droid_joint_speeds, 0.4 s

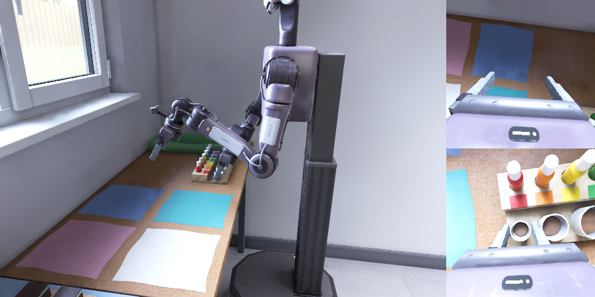R joints 21 25 -85 114 19 -91 69, 317 13 35, 39 -3 -92, -7 -100 0, 47. L joints 5 5 -12 118 3 -93 9, 528 172 185, 50 -1 -87, 0 -100 1, 110. Torso joints 770. Base. Camera 109 1301 606, 14 -94 -33, -99 -15 1

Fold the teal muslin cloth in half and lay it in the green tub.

[0.01, 0.01, 0.01, 0.05, 0.00, -0.05, -0.01, 0.51, 0.00, 0.00, 0.00, 0.00, 0.00, 0.00, 0.00, 0.00, 0.000, 0.000, 0.000, 0.000]
